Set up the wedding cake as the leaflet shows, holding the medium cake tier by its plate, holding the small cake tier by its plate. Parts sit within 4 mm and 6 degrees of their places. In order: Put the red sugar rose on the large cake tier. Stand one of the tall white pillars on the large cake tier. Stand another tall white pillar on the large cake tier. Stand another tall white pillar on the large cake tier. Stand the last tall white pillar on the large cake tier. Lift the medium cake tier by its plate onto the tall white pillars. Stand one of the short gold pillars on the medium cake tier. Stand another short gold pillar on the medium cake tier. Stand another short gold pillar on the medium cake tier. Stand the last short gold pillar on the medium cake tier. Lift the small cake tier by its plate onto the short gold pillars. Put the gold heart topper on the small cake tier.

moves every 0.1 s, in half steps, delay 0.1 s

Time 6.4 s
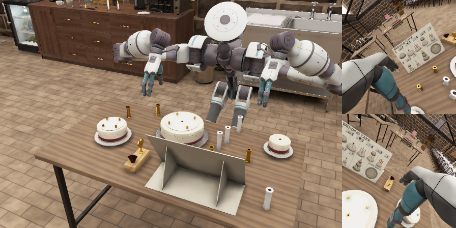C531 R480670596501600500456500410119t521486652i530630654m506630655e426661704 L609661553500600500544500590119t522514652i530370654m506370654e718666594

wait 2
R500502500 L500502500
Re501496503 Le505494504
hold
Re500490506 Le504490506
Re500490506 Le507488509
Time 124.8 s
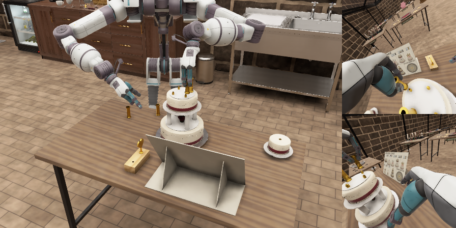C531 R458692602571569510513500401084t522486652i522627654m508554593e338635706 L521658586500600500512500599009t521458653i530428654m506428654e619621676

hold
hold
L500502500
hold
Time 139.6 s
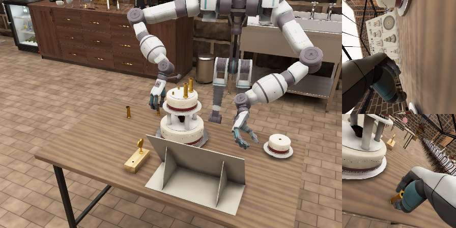C531 R481735661500600500440500420023t522535653i530580654m506578654e444624771 L603736564548550428579510560062t521483653i530401654m505400654e696653644

Rt499504500i500496500m500495500
Rt499504500i500496500m500495500
Rt500504500i500496500m500495500
R500496500t500499500i500496500m500500499
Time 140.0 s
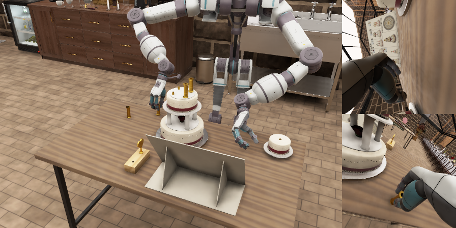C531 R481735661500600500440500420015t521539653i530575654m506573655e444624771 L603736564548550428579510560062t521483653i530401654m505400654e696653644

R500480500i500495500m500501499
R501458498i500495500
R504432491i500495500
R506414481500498500500i500495500e493466506
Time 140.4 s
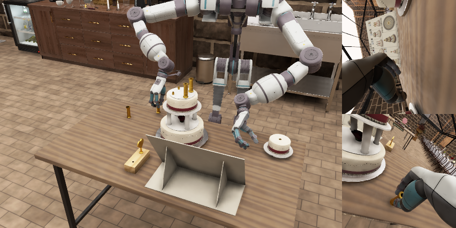C531 R481729661500600500440500420014t522537653i530570655m506573654e444622772 L603735564548550428579510560062t521483653i530401654m505400654e696653644

R510402470500494500500t500502500i500499500e494466500
R512400460500492500500t500507499i500498499m500499500
R516402450501490498500t501510498i500496498m500497499
R516406446503490499500
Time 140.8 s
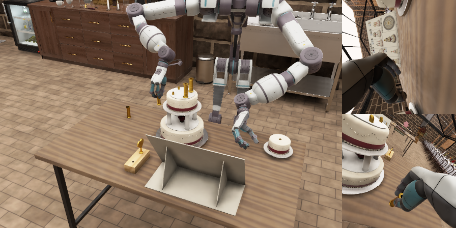C531 R483709654500600499444499417010t522540653i530567654m506574654e443616772 L603735564548550428579510560062t521483653i530401654m505400654e696654643

R517408444502488501500t500507498m500495498
R518406442500488500500
R517406444500490500500
R517406444500490500500i499497499e502488458
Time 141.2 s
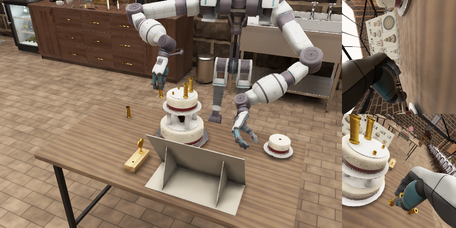C531 R486689643500600500451500413007t522542653i530565654m505574654e443615767 L603736564548550428579510560062t521483653i530401654m505400654e696654643

R517408444500490500500m501495498e501486455
R516406442498490499500e503484451
R517412444500490500500
R516406440499490502500
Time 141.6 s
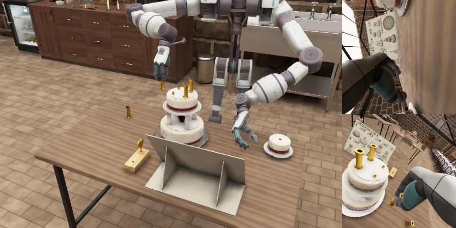C531 R490671631500600500457500410007t522541653i529564653m506573654e443612757 L603736564548551429579509560062t521483653i530401654m506400654e696654644

R522416431500490500500
R527434420500490500500
R528456408500490500500
R529476399499490502500e528502406
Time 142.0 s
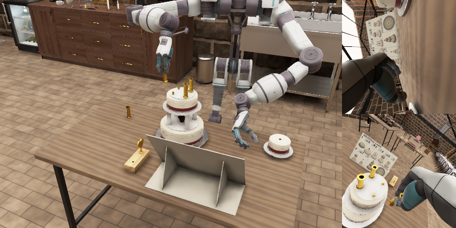C531 R495654616500600500464500407007t522541653i529564653m506573654e445611743 L603736564548550428579510560062t521483653i530401654m505400654e696654643

R530500402500492500500t499507498m500494498
R528512412498494499500t499508498
R519526439t499510498i500497499
R509530467t500510497
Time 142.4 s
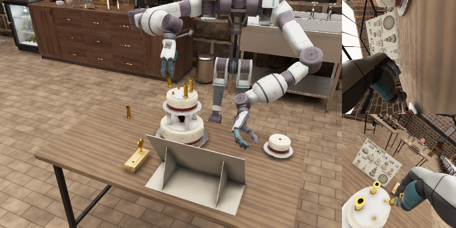C531 R501654597501600501469501405007t522542653i529564653m506573655e452613724 L603736564548550429579510560062t521483653i530401654m505400654e696653644

R500522489i500496499m501493497
R501510498497500501500t499506498i500498499m501494497
hold
Rm500494498
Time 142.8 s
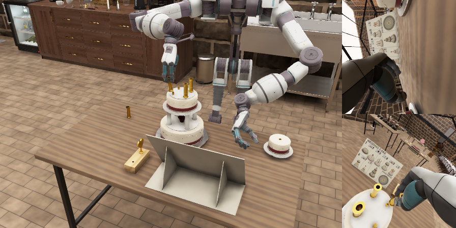C531 R501658594500600500469500405007t522542653i530564653m506573654e454615721 L603735564548550428579510560062t521483653i530401654m505400654e696653643

Ri500499500
hold
hold
R499502502
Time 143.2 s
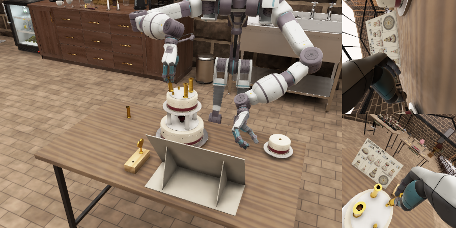C531 R501658594500600500469500405007t522541653i530564654m505573655e454615721 L603736564548550428579510560062t521483653i530401654m505400654e696653644

hold
hold
hold
R502500501499500502500
R507500503498500506500
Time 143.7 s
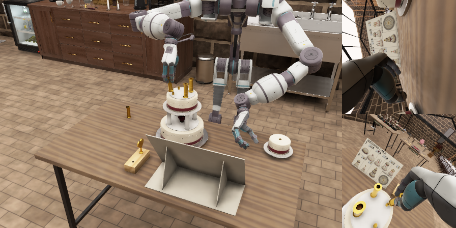C531 R501658594500600500469500405007t522541653i530564654m505573655e453615721 L603736564548550428579510560062t521483653i530401654m505400654e696653644

R511500505496500509500
R513500505496500509500
R513500505499500508500
R513500505
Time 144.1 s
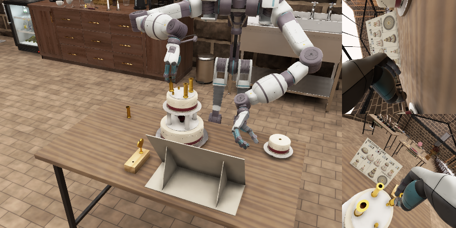C531 R503658595494600498469496405007t522541653i530564654m505573655e454615721 L603736564548550428579510560062t521483653i530401654m505400654e696653644

R512500503499500502500
R509502504
R507506503
R504510502m501493497
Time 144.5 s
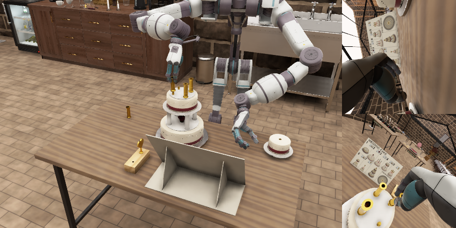C531 R505658596493600497469495405007t522541653i530564654m505573655e454616720 L603736564548550428579510560062t521483653i530401654m505400654e696653644

R502512501
R500512500e499498502
R500512500
R498512499
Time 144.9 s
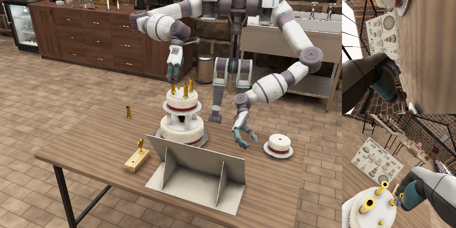C531 R506661596493600497469495405007t522541653i530564654m506573655e454616720 L603736564548550428579510560062t521483653i530401654m505400654e696653644

R499514502
R500512500
R500510500
R500512500
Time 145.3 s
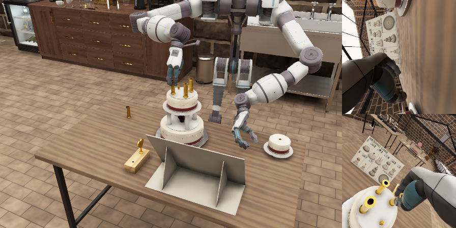C531 R506663596493600497469495405007t522541653i530564654m506573655e454617720 L603736564548550428579510560062t521483653i530401654m505400654e696653644

R500508500
R500500500t498508498m500493497
R500498500t498509498i500498499
hold
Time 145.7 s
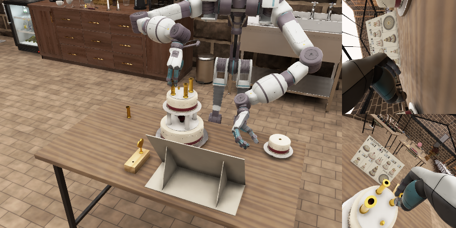C531 R506664596493600497469495405007t522541653i530564654m506573654e454617720 L603736564548550428579510560062t521483653i530401654m505400654e696653644

hold
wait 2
Rt499506499i500499500m501495498
Rt500502499m500498499
Rt500499500i500501500m500501500
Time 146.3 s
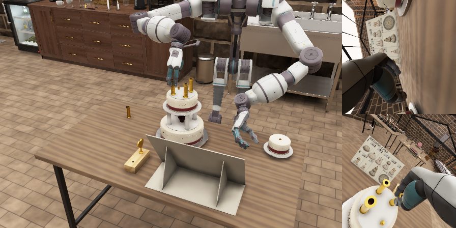C531 R506664596493600497469495405007t521541653i530564653m505573654e454617720 L603736564548550428579510560062t521483653i530401654m505400654e696653644

hold
Rt500499500i500502500m500501500
Rt500499500i500502500m500501500
Rt500496500i500504500m500503500
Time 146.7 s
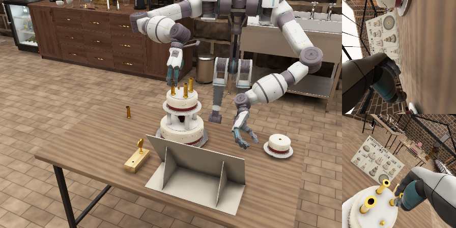C531 R506664596493600497469495405010t521540653i530565653m505575655e454617720 L603736564548550428579510560062t521483653i530401654m505400654e696653644

Rt500493500i500511501m500507500
Rt500491500i500516501m500509500
Rt500490500i500517501m500511500
Rt500490500i500515501m500511500
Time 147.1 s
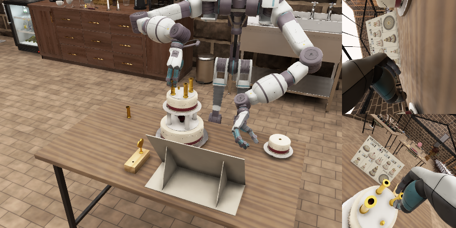C531 R506664596493600497469495405027t521532653i530578654m505582655e454617720 L603736564548550428579510560062t521483653i530401654m505400654e696653644

Ri500510500
Rt500497500i500506500
hold
hold
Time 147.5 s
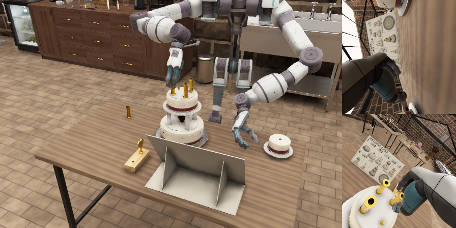C531 R506664596493600497469495405046t521525653i530591655m505592655e454617720 L603736564548550428579510560062t521483653i530401654m505400654e696653644

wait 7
R500498500
R500486500
R500470500
R499456502
R492454508
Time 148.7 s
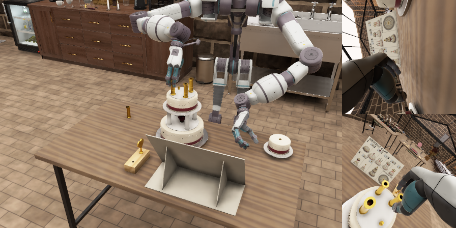C531 R506661596493600497469495405046t521525653i530591655m505592655e454616720 L603736564548550428579510560062t521483653i530401654m505400654e696653644

R470458524
R448472541500502500500
R432510554501508498500e471490570
R430550560501514498500e473500575
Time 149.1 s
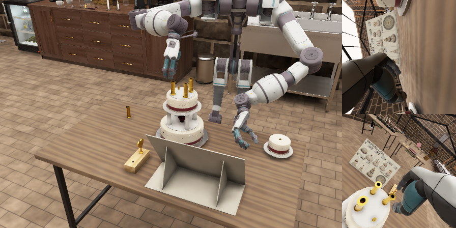C531 R500653600493600497469495405046t521525653i530591655m505592655e451613726 L603736564548550428579510560062t521483653i530401654m505400654e696653644

R428570559501516498500
R431572556502516496500
R432570554502516496500
R431572556501516498500
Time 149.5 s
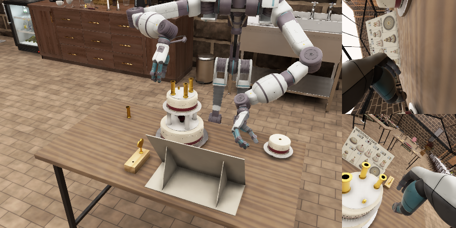C531 R486665612494600498459496409046t521525653i530591655m505592655e446614741 L603736564548550428579510560062t521483653i530401654m505400654e696653644

R431572556501516498500
R430572558499516497500
R431570556499518497500
R431572556501518498500
